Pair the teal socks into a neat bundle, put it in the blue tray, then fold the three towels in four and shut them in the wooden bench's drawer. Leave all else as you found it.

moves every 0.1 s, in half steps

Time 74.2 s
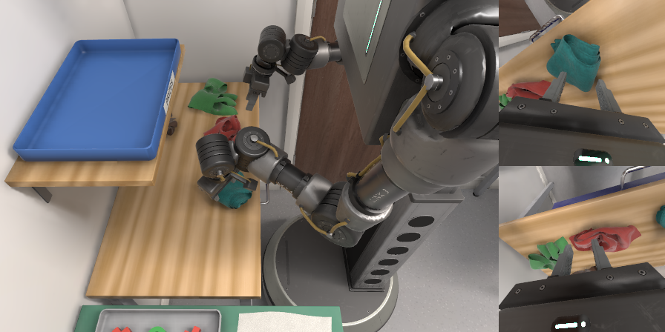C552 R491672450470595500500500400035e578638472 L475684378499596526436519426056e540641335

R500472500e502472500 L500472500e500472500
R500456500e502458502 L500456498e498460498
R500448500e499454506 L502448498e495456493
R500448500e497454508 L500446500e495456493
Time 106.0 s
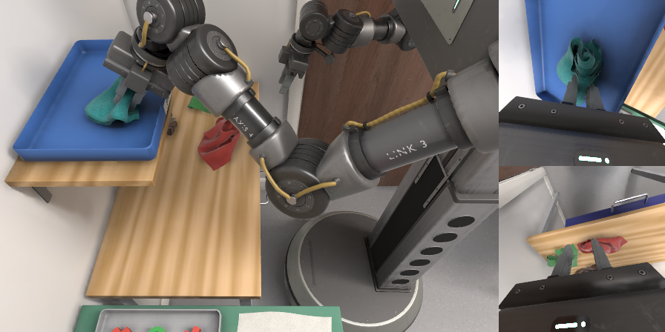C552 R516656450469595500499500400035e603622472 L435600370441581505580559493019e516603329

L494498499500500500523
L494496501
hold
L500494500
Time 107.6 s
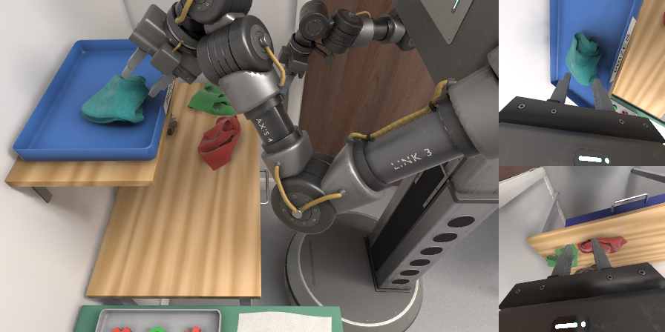C552 R516656450469595500499500400035e603622472 L448587368429570507569572493041e518605324

L557478480502504518500
L558480476502506518500
L554484477502506516500
L543486482502504514500
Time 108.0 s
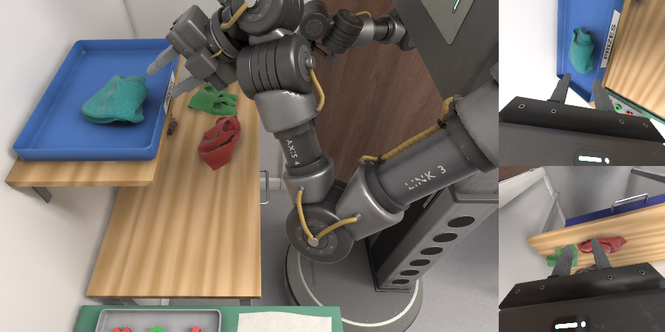C552 R516656450469595500499500400035e603622472 L460583364421560511559580492041e524610315

L528490488502504512500
L513496494501502508500
hold
hold
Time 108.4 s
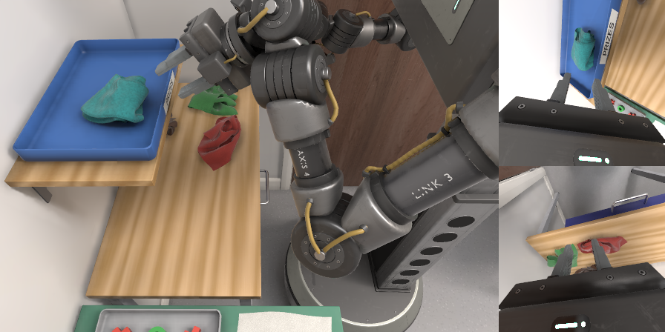C552 R516656450469595500499500400035e603622472 L462582362418556512555583492041e525611309

hold
E498500
E486497
E463492
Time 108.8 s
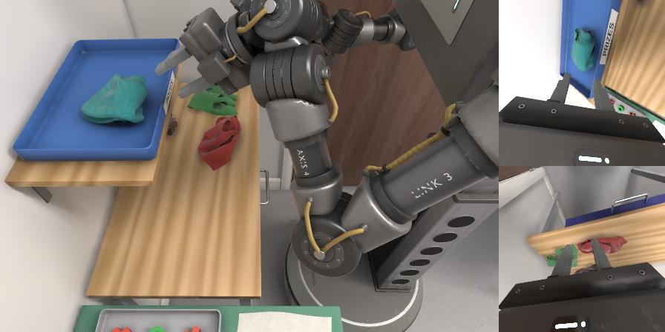C552 R516656450469595500499500400035e603622472 L462582362418556512555583492041e525611310

E434485
E403477
E376471
E355466
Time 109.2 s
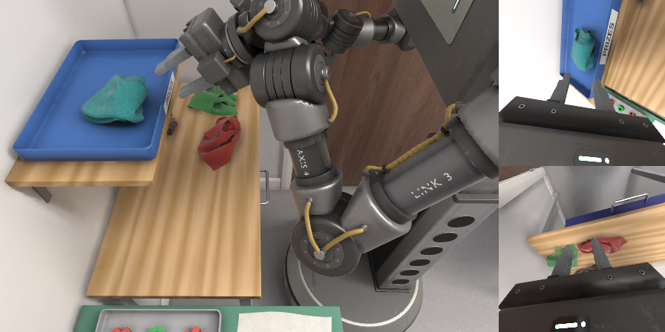C552 R516656450469595500499500400035e603622472 L462582362418556512555583492041e525611310

E341463
E335461
E337462
E348464
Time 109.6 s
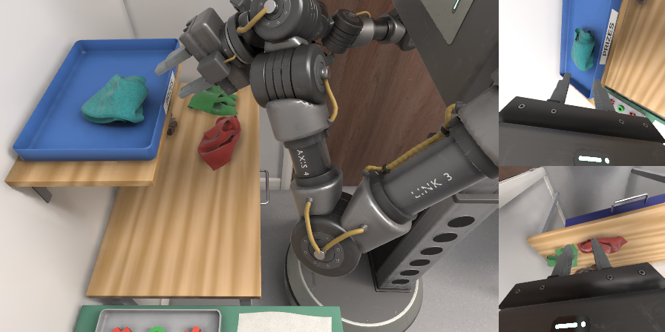C552 R516656450469595500499500400035e603622472 L462582362418556512555583492041e525611310

E367469
E393475
E423482
hold
